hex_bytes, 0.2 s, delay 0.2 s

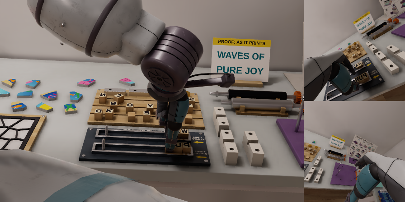R 385 189 651, 0 100 0, 37 0 93, 119, tips 21 -14 152, 30 130 154, 6 130 155. L 60 453 742, 0 100 0, 6 0 -100, 14, tips 21 -34 153, 23 -82 154, 9 -54 90. Camera 502, 2 45 90, 100 -5 0

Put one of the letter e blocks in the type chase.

8007FF80080080080000080080080080080080080080080078F5C17F3806801680E0E800800800800800800800800800
